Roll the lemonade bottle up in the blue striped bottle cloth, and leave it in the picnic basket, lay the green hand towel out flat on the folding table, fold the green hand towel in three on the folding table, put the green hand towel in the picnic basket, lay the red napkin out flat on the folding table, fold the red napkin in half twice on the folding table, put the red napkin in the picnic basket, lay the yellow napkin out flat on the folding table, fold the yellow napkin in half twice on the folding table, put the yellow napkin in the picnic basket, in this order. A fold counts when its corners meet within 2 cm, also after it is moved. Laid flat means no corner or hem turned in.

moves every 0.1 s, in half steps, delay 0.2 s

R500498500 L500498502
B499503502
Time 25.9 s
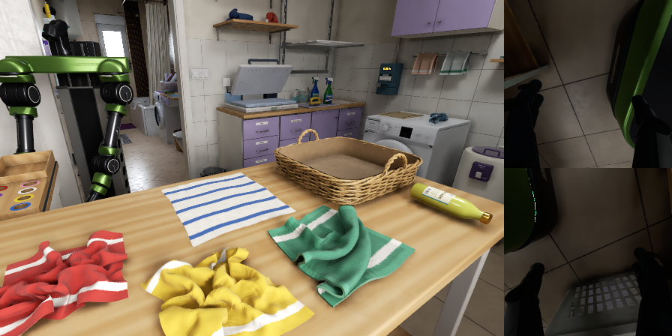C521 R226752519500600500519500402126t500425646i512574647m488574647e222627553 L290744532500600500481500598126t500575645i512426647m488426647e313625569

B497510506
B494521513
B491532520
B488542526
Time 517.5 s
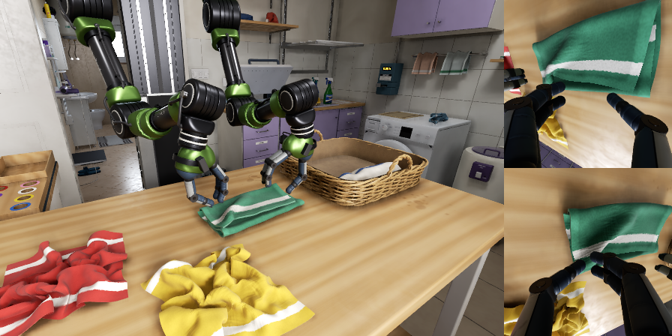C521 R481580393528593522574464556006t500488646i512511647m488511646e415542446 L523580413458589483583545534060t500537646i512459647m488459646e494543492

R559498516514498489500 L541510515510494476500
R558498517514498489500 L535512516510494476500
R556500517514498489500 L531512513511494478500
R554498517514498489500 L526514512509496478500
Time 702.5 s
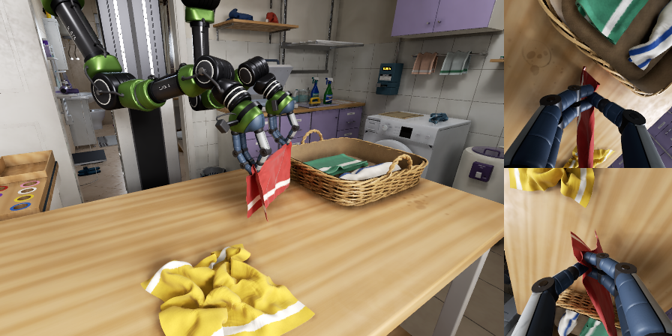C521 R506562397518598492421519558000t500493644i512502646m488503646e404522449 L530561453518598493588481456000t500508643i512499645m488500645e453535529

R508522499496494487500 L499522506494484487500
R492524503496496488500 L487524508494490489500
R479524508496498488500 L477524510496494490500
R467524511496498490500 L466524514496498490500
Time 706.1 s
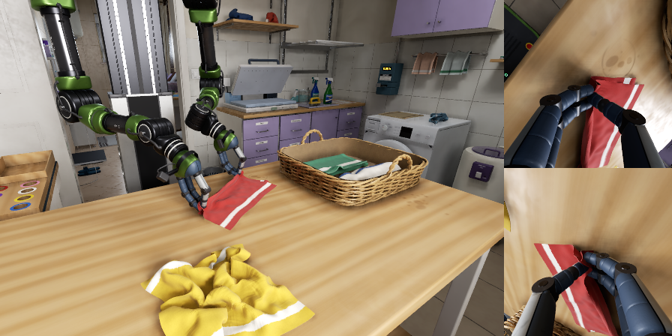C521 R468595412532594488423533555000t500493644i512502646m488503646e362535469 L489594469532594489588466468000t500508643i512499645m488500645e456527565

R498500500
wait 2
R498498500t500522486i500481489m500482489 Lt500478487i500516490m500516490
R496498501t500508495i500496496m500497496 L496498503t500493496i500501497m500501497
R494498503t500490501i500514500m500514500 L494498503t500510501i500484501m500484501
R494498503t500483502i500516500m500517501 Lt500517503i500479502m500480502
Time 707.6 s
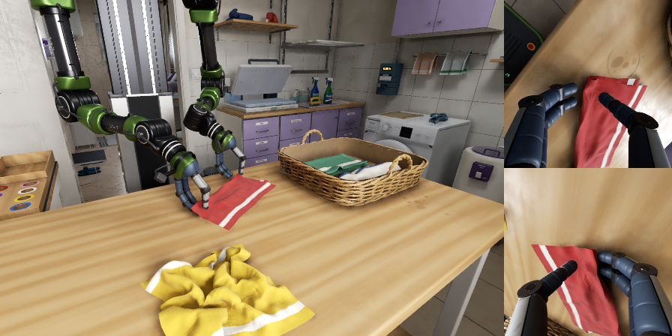C521 R466595412532594488423533555030t500476645i512523646m488523646e361536470 L487594470532594489588466468031t500524645i512477647m488477647e458526565

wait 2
R492488503 L494488501
R488476504 L490476504
R488466504 L488466504
R492464503 L492462503500500502500
R504460499501502508500 L504462499503502508500
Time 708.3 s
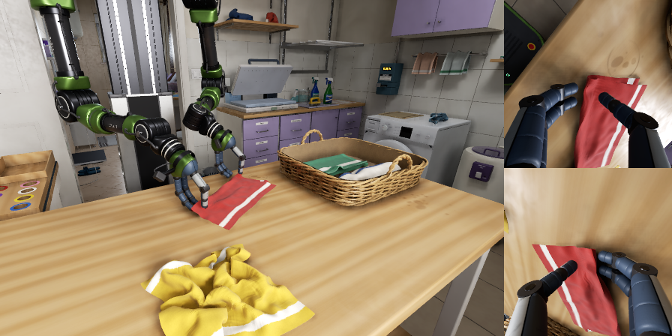C521 R466594412532594488423533555030t500476645i512523646m488523646e360536470 L487593470532594489588466468030t500524645i512477646m488477647e459526566

R515458493503504516500 L519460493506506513500
R536456484504508524500 L540460485510510521500
R550458473505510530500 L561462476510512525500
R557470466507510529500 L574472469510512525500
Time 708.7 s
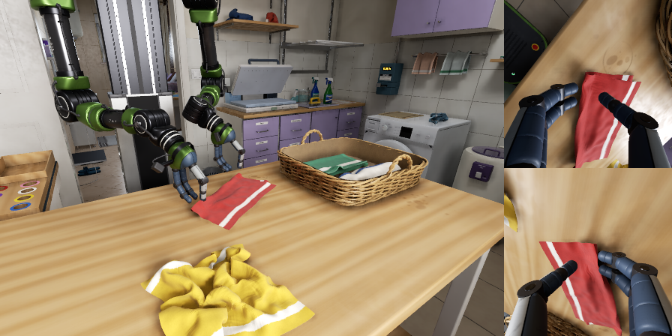C521 R466588412529595489423530556030t500476645i512523646m488523646e361536470 L487587470529595490589469466030t500524645i512477646m488477647e457526567

R557482464509508527500 L581482464510510525500
R552494461512508522500 L583492462510510521500
R550500461513508520500 L585500460510510521500
R550508457513508518500 L586508457509510519500
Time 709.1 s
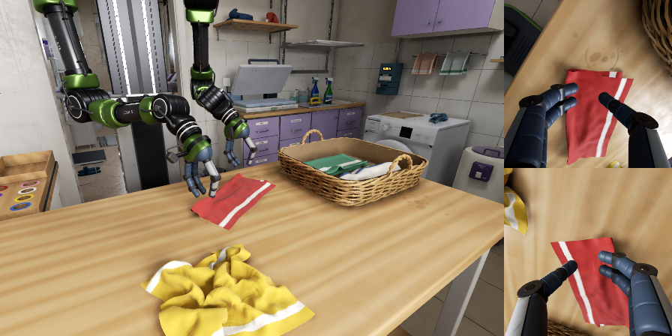C521 R474583408513599491422516561030t500476645i512523646m488523646e375534462 L496583466515599495590484460030t500524645i512477646m488477647e445529558

R548514460513506516500 L584510456507510519500
R534512470510504511500 L562508468506506513500
L536504482
hold
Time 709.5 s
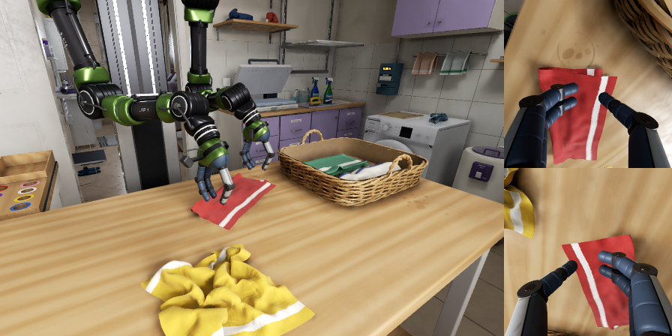C521 R482584401502600498424503565030t500476645i512523646m488523646e390529454 L510584459503600499589497454030t500524645i512477646m488477647e446534540

R498498500
hold
hold
hold
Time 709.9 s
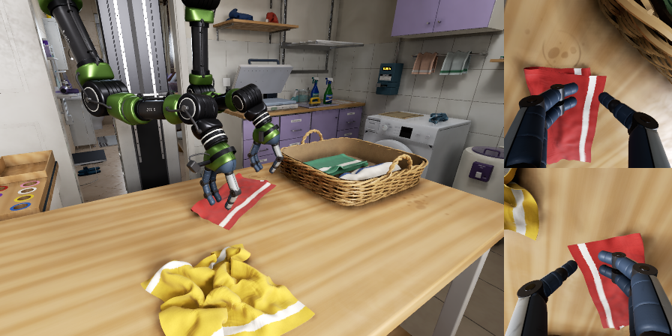C521 R484585399500600500424500565030t500476645i512523646m488523646e394527452 L514585457499600501588501453030t500524645i512477646m488477647e449535535

hold
hold
R498498500 L498500500
hold
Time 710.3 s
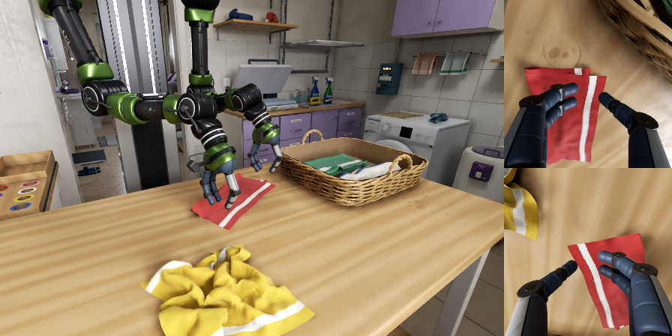C521 R484585399500600500424500565030t500476645i512523646m488523646e395527451 L514585457500600501588501453030t500524645i512477646m488477647e449535535

hold
hold
R500502500500504502500 L499502496500488500500
R500506498500506502500 L499506494500474500500
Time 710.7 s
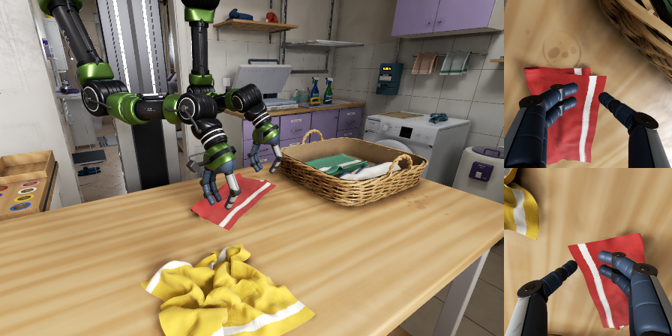C521 R484585399500600500424500565030t500476645i512523646m488523646e395527451 L514585457500600501588501453030t500524645i512477646m488477647e449535535

R502510500500510502500 L501510492500464500500
R502510500500510500500 L501512494500460502500
R502512500500510500500 L501512494500458502500
R500512500500510500500 L501512494500458502500
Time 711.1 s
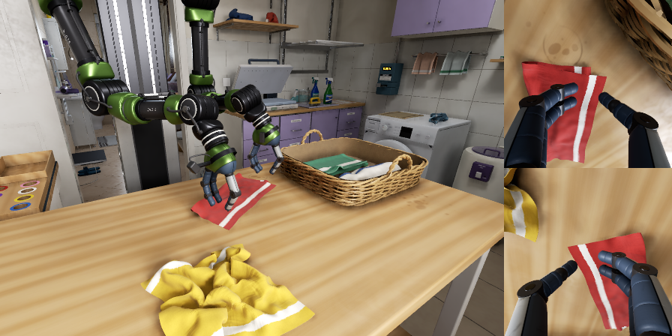C521 R484586398499600501426499567030t500476645i512523646m488523646e395527451 L515586456500600501593501463030t500524645i512477646m488477647e450535534

R500514500502510502500 L499512496500458500500
R500516500502510502500 L499514496500458500500
R500514500500512502500 L499514496500458500500
R500516500500512500500 L500516498500458500500
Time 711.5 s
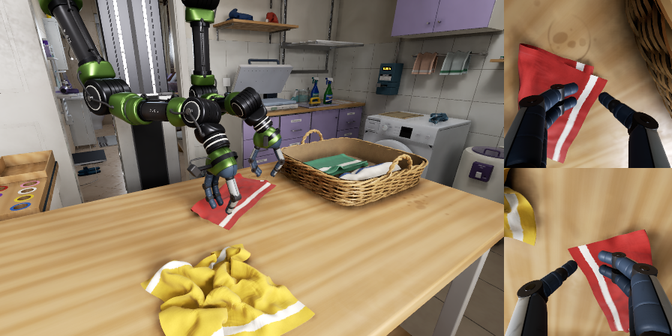C521 R485588398499600501430498571030t500476645i512523646m488523646e397526451 L515588455498600501599502485030t500524645i512477646m488477647e453535530

R498516500500510500500 L500516498500458502500
R498516500500510500500 L500516498500460502500
R498518500 L498516500500470500500
R498518500 L498518500
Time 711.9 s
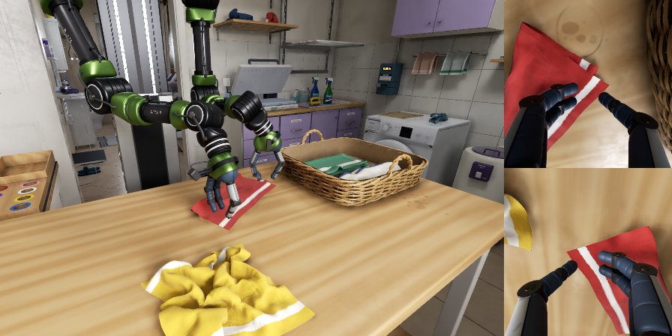C521 R485591398498600502434498575030t500476645i512523646m488523646e398525450 L515591454498600500600502508030t500524645i512477646m488477647e455535527

R496520501 L498520500
R496520503 L498520500500498500500
L498514502
hold
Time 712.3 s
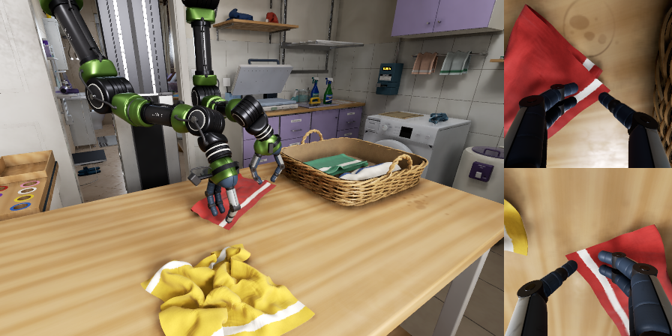C521 R485594398498600502437497577030t500476645i512523646m488523646e399525450 L515594454498600500598502521030t500524645i512477646m488477647e456536525

hold
R498500500
hold
hold
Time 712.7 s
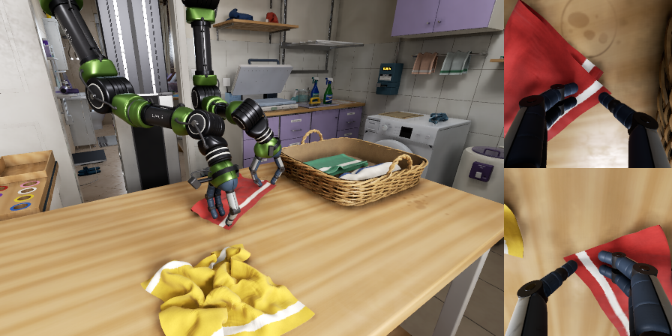C521 R485596398498600502437498577030t500476645i512523646m488523646e399525450 L515596454497600500598503521030t500524645i512477646m488477647e456536525

hold
hold
hold
R496498503 L496498503
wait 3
L498498500
hold
hold
R498498498t500502500i500499500m500498500 L500498500500496500500t500498500i500502500m500502500
R497498496500498500500t500511497i500491498m500491498 L502500500500492500500t500489497i500508498m500508498
R499498496500496500500t500502500i500498500m500498500 L504500499500488500500t500496499i500503499m500503499
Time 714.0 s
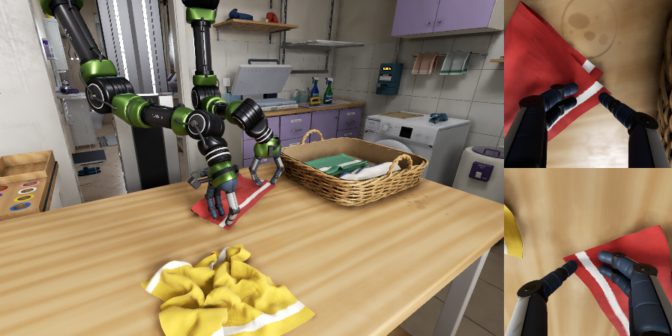C521 R485596398498600502437497577030t500476645i512523646m488523646e399525450 L515596454497600500598503521030t500524645i512477646m488477647e456536525

R499500494t500512496i500490497m500490497 L504500501500488500500t500488496i500510497m500510497
R499500496500496500500t500496502i500502501m500502501 L504500501500488498500t500504502i500498501m500498501
R499500494500494500500 L504502501500488498500
R499500496 L506502499500488498500
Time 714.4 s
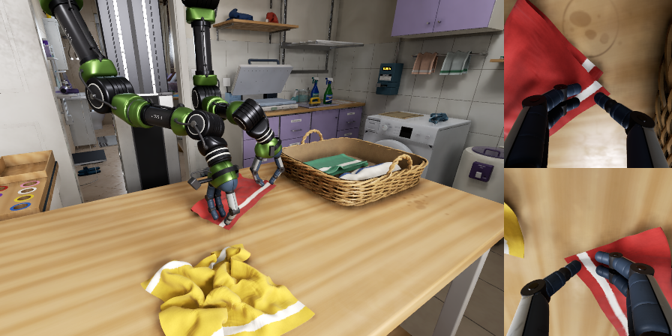C521 R485596398498600502436497576019t500482644i512518645m488518646e399525450 L516596454497600500597503526018t500517644i512483645m488482645e457535524

R499500494500494498500 L506502499500488500500i500497501m500498501
L504500499500490500500t500501500
hold
R498498500500500500500
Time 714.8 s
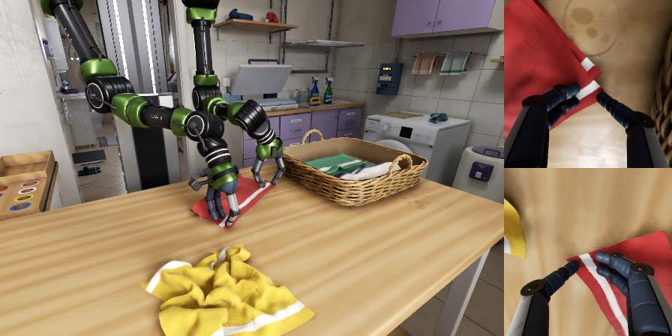C521 R485596397498600502434497575024t500479646i512520646m488520646e399524449 L517596454498600500595502532024t500521646i512480646m488480646e457535523

hold
hold
hold
R498500502
R498502502 L498500500
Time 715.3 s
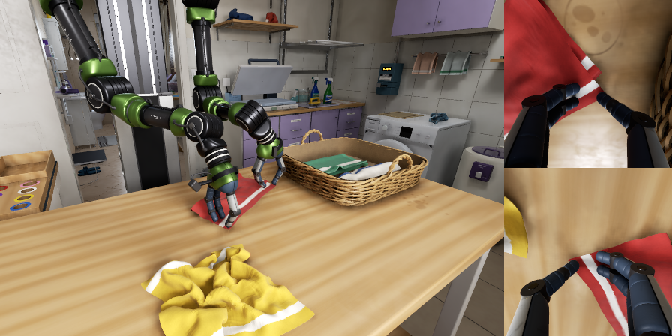C521 R485596396498600502433498574024t500478646i512520646m488520646e399524449 L517596454498600500594502534025t500521645i512480647m488479647e458535522

R498504500 L498502500
R498504500 L498504500
R498504500 L498504502
R498498500 L498498500
hold
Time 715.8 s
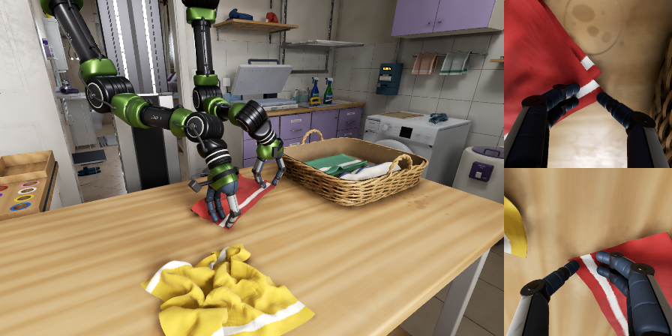C521 R485597396498600502433498574024t500479645i512520646m488520646e400524449 L517597454498600500594502534025t500521646i512480647m488479647e458535522

L498496500
hold
hold
hold
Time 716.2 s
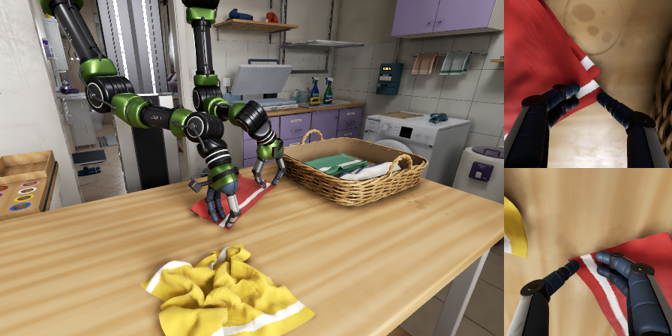C521 R485597396498600502433498574024t500479645i512520646m488520646e400524449 L518597454498600500594502534025t500521645i512480647m488480647e458535522

hold
R496500503 L498500502
R498504502 L498502502
L498504502
R498506502 L498504500
L498506500
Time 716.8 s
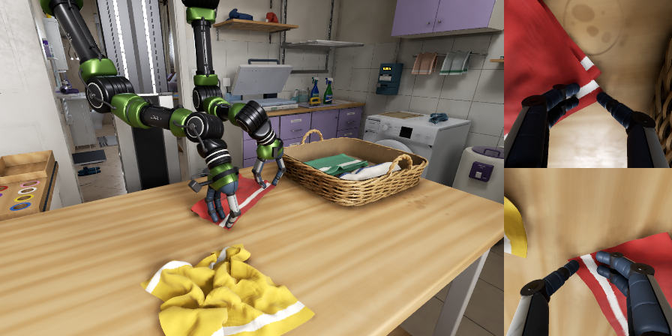C521 R485597396498600502433498574024t500479645i512520646m488520646e399524449 L518597454498600500594502534025t500521645i512480647m488480647e458535522

hold
R496504503 L498504500
hold
hold
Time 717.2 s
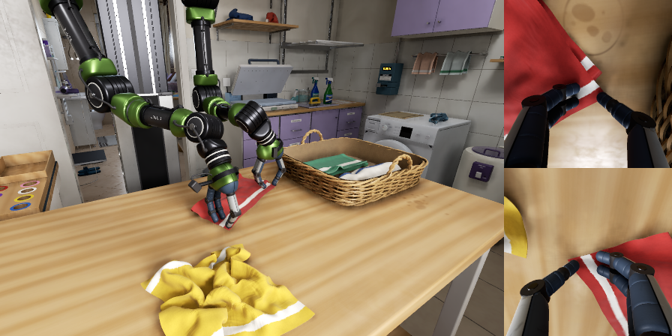C521 R485597396499600501433498574024t500479645i512520646m488520646e400524449 L517597454498600500594502534025t500522645i512480646m488480647e458535522

Rm500501500
R498506502
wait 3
R496506503t500504500i500496500m500496500 L496502501t500495500i500505500m500505500
R495504505 L494502501
R491504508t500504500i500495500m500496500 L492504499m500505500
R489504510t500504500i500495500m500496500 L490504500t500495500i500505500m500505500
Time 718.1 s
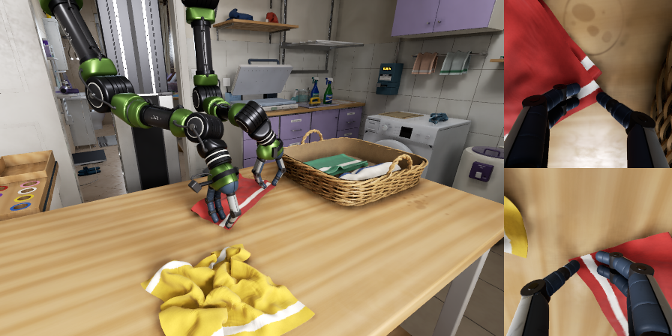C521 R486597396499600501433498574021t500480645i512519646m488519646e400524449 L517597454498600500594502534021t500520645i512482647m488481647e458535522

R489504510t500504500i500496500m500496500 L488502498t500495500i500505500m500505500
R489506510i500495500m500496500 L488502498
R489504510t500503500i500495500m500496500 L488502498t500495500i500505500m500505500
R489504510t500503501m500496501 L489504498t500495500i500504500m500504500
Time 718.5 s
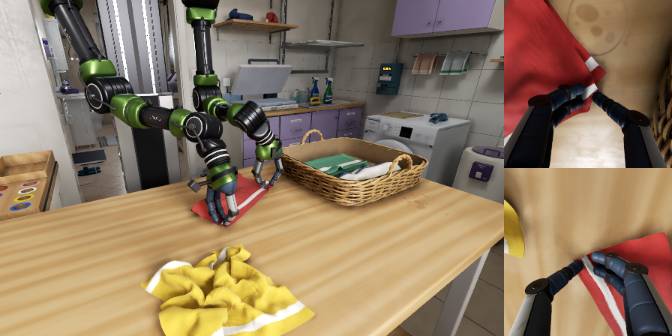C521 R485597397499600501433498574011t500485645i512513646m488514646e399525450 L516597453498600500594502534010t500514645i512487646m488487646e458535522

R489506510t500503501i500496500m500497501 L490504500i500504500m500504500
Rt500503501i500496501m500496501 Lt500495500i500504500m500504500
Rt500504500i500496500m500496500 L494502501t500495500i500504500m500504500
R494506503t500505500i500495500m500495500 Li500504500m500504500
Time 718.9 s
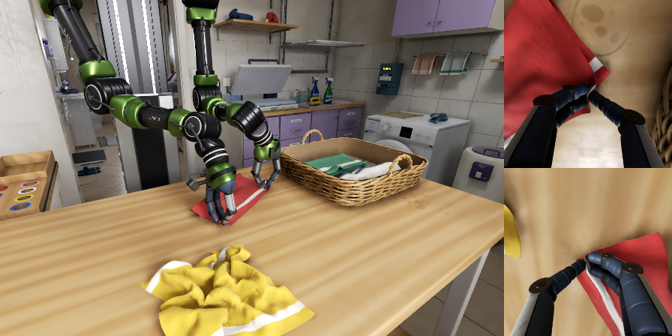C521 R484597398499600501433498574002t500489645i512508646m488509646e397526450 L515597453498600500594502534000t500509645i512492646m488492646e458535522

Rt500505500i500494500m500495500 L496504501t500495500i500505500m500504500
Rt500503500m500495500 Lt500499500m500505500
R496506503t500500499m500494500 Lt500499499i500506499m500506499
Rt500512494i500490495m500491496 Lt500492497i500505498m500505498
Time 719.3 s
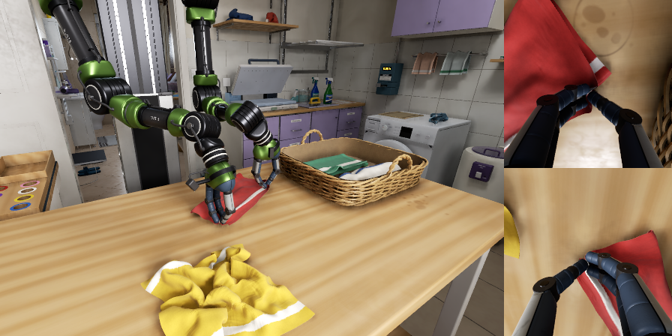C521 R484597398499600501433498574000t500492646i512505648m488505647e397526451 L515597453498600500594502535000t500508647i512494647m488494647e457535522

R496506501t500523487i500482490m500483491 L498504502t500481490i500513493m500513493
R498504500t500532480i500476485m500477486 L500504502t500471483i500521488m500520488
Rt500530481 Lt500469480i500524486m500523486
hold
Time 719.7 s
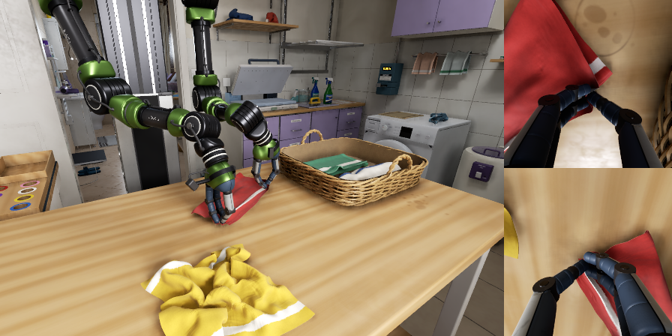C521 R483597399499600502433498574000t500493645i512503647m488502646e397526451 L514597453498600499594502534000t500506646i512495647m488495647e457535522

hold
Lt500472481
hold
R496500501 L498500502
R496496501 L498496502
R496492501 L498492502
R498488500 L498486502
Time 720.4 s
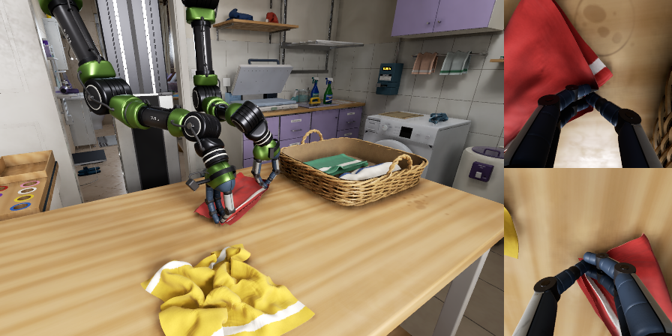C521 R483597399498600502433498574000t500495644i512502647m488502646e397526451 L515597453498600500594502534000t500505645i512496647m488496646e457535522

R498482500 L498482502
R496478501 L496478503
R492476503 L494476503
R490474504 L492472503
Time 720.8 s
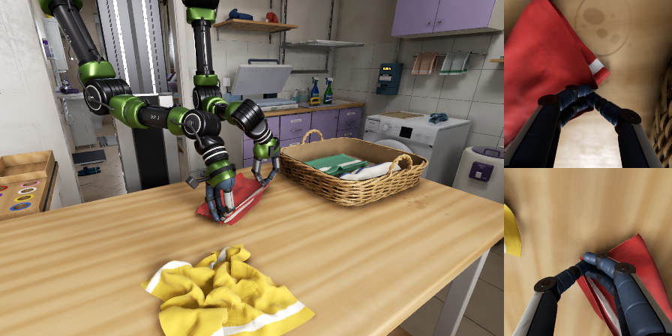C521 R483595399498600502433498574000t500495644i512502647m488502646e397526451 L515595453498600500594502534000t500505645i512496647m488496646e457535523

R488470504 L488470504
R487468506 L487466506
R487470506 L487470506
R489478506
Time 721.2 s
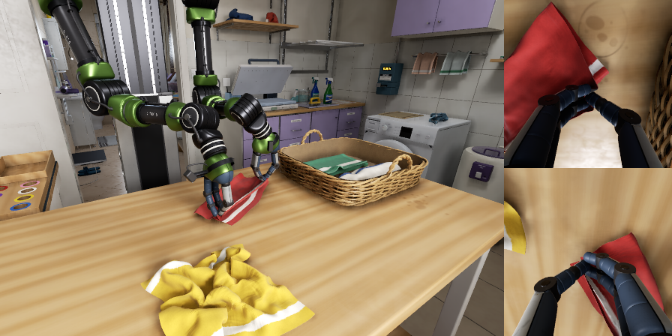C521 R482591399498600502433498574000t500495644i512502647m488502646e395527452 L514591453498600500594502534000t500505645i512496647m488496646e457535523

R492488503
L496496503
hold
hold
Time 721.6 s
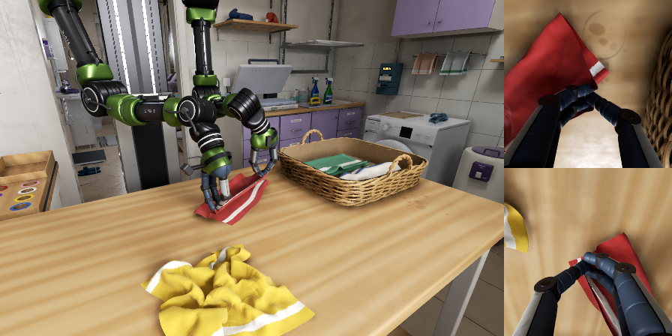C521 R481588400498600502433498574000t500495644i512502647m488502646e394528453 L512588454498600500594502534000t500505645i512496647m488496646e456536524

R493490505500498500500 L489486508
R486482511 L478472512502502498500
R480474513498496498500 L470462517
R476470516498496498500 L465458520502504498500
R474470516498496498500 L463460520
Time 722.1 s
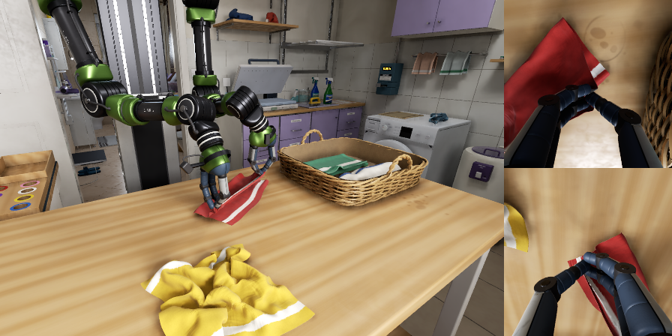C521 R480587400498600502432498574000t500495644i512502647m488502646e393528453 L511586455498600500594502534000t500505645i512496647m488496646e456536525

R472472517500496498500 L463462520500504498500
R472472517500496498500 L463464518
R471472519500496498500 L463464520
R471470519500496500500 L461466521500502500500
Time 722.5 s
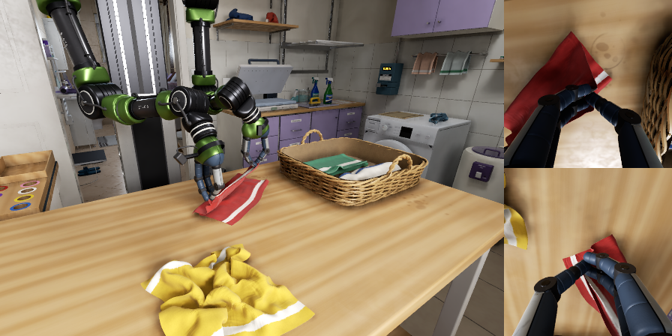C521 R476582403499600501431499572000t500495644i512502647m488502646e388530455 L505580458499600500595500532000t500505645i512496647m488496646e454535529

R469470519500494500500 L459466521
R469468519 L457468523500502500500
R467468520500494500500t500527483 L457468523
R465468520 L455470524500502500500
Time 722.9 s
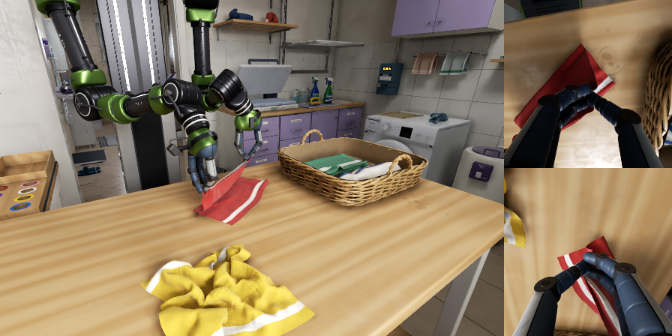C521 R472577406500600500429500570000t500495644i512502647m488502646e384532458 L499574461500600500595500531000t500505645i512496647m488496646e453535534

R465470520500496500500 L455470524
R463474520500496500500 L455476524500502500500
R463478520500494500500 L454482526502502500500
R461486521 L453488524
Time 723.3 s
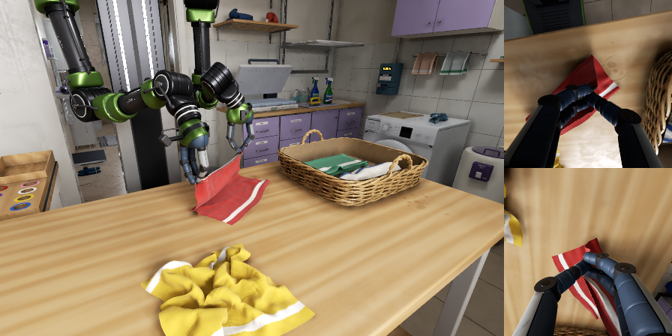C521 R467573409500600500427500568000t500495644i512502647m488502646e379533460 L493570464500600500595500530000t500505645i512496647m488496646e452534539

R461492521 L451494524
R459498521 L451498524
R459500521 L449502525
R457504519 L449506525
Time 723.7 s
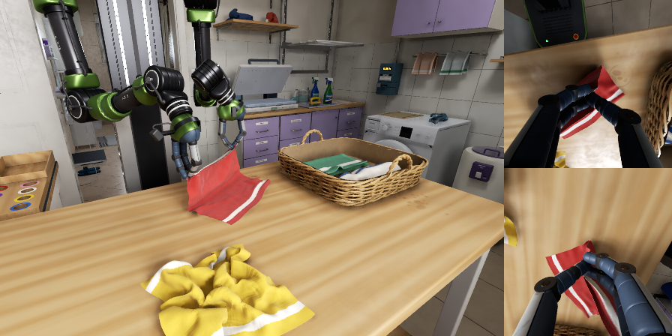C521 R461570412500600500426500567000t500495644i512502647m488502646e374534463 L485568468501600501596499530000t500505645i512496647m488496646e452534544

R459506519 L451510522
R470506513 L464508516
hold
R492502503
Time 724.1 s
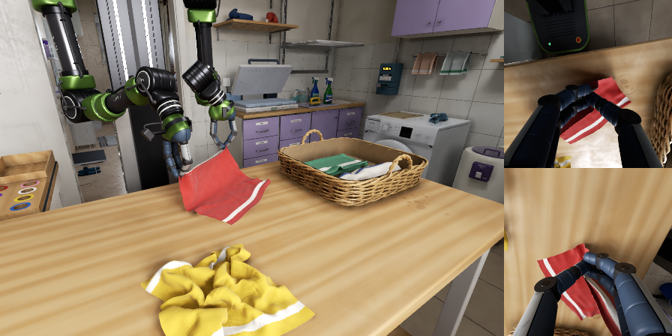C521 R454571415500600500426500567000t500495644i512502647m488502646e368535466 L478569472501600501596499529000t500505645i512496647m488496646e454532549

R496500503
L498500502
hold
hold
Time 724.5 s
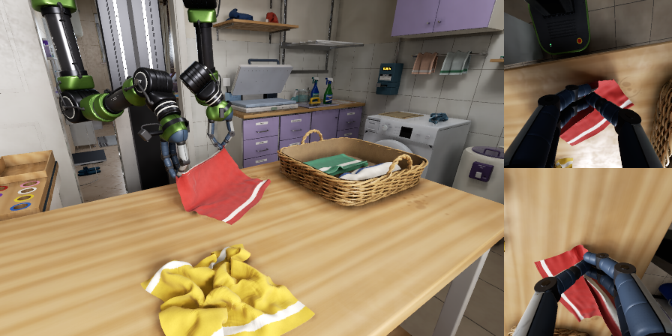C521 R453572415500600500426500567000t500495644i512502647m488502646e366535467 L476569472500600501596499530000t500505645i512496647m488496646e455532551

hold
R515500495 L515500493
R533502489 L534500486500498500500
R546504482 L547502480500496500500
R549506480 L553504479500494500500
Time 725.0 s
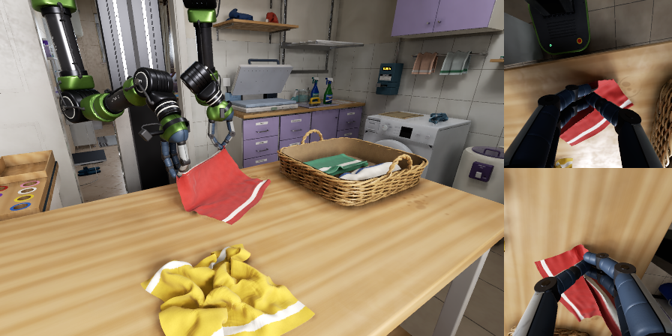C521 R454572415500600500426500567000t500495644i512502647m488502646e366535467 L477570472500600501596500530000t500505645i512496647m488496646e455532551

R547510480 L553508479500494500500
R546514482 L552512481500494498500
R544518483 L550518482498494498500
R544524485 L548524484500492498500
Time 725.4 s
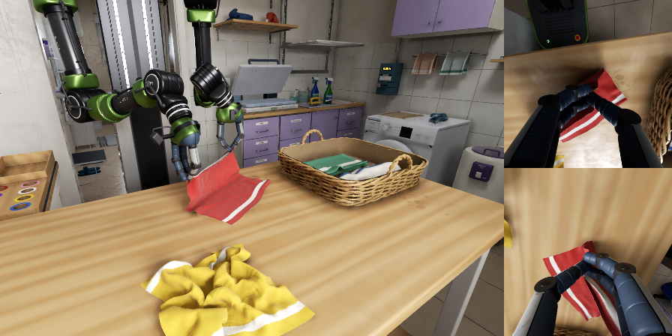C521 R462573412500600500426500567000t500495644i512502647m488502646e373534463 L486570468500600501595500532000t500505645i512496647m488496646e452533545

R542528485 L546530482
R540532485 L544534483500492500500
R536532486 L540536485
R534530486 L538536486500494500500
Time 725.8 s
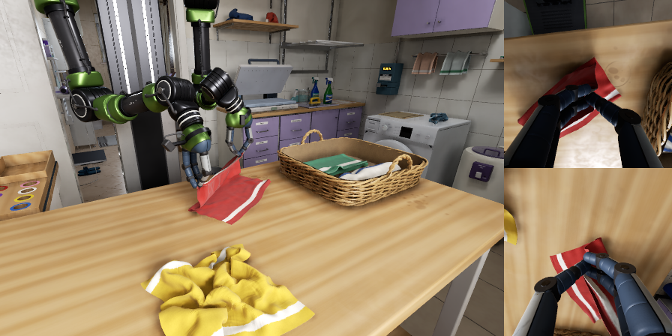C521 R469577409500600500426500567000t500495644i512502647m488502646e379533460 L493575465500600501593500536000t500505645i512496647m488496646e451534540

R530528487 L535534488500494498500
R531528489 L531534489500494498500
R527528490 L529534489500492498500
R525526490 L525532490
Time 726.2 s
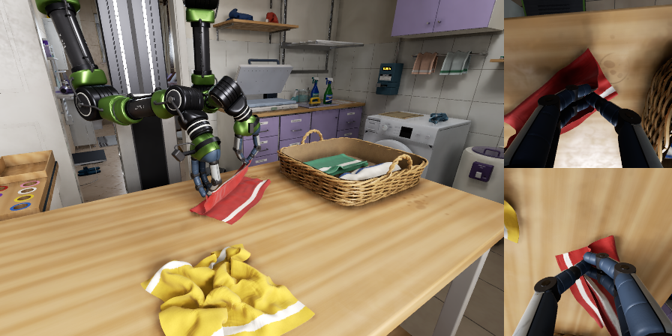C521 R475582406500600500426500567000t500495644i512502647m488502646e384532458 L500580463500600501592500539000t500505645i512496647m488496646e452535536

R521524492 L523530490498494500500
R517524493 L521528492
R517522493 L517526495
R513522494 L515524495500498498500
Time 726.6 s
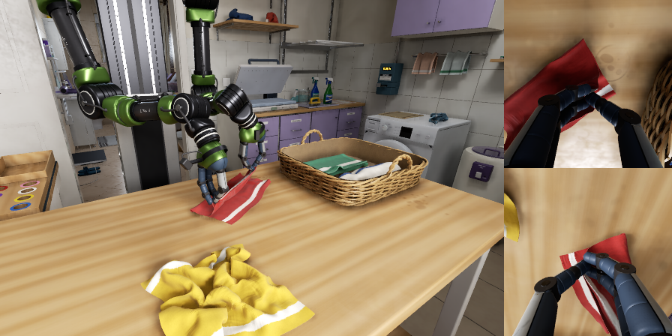C521 R479587405500600500426500567000t500495644i512502647m488502646e388530456 L504586461500600501591500542000t500505645i512496647m488496646e453535532

R512520496 L513522496500498498500
R510516496 L512520496
R508512497 L508514497500498500500
R504506499
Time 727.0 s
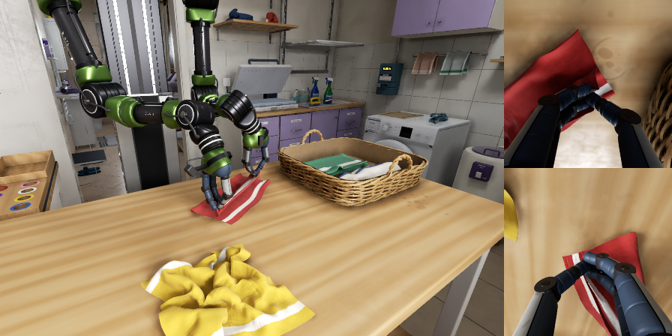C521 R481590404500600500426500567000t500495644i512502647m488502646e391529455 L507590460500600500590500543000t500505645i512496647m488496646e453535530

hold
hold
hold
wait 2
R502502500500502502500 L507502503
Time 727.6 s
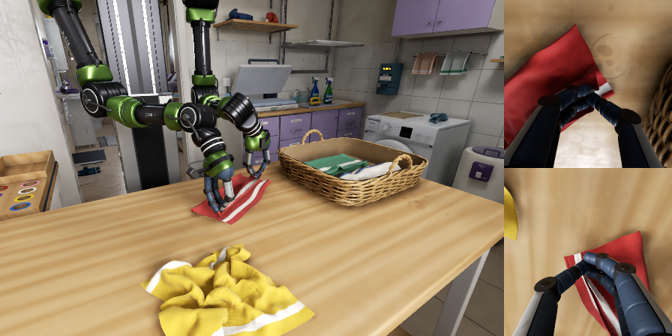C521 R482591404500600500426500567000t500495644i512502647m488502646e392529454 L508591460500600500590500544000t500505645i512496647m488496646e454535529

R506504499500504502500 L512504502
R510506500502504502500 L517506503498500502500
R510506500502506502500 L517506503
R508506501502506502500 L514508502498500502500
R506508501 L511508502
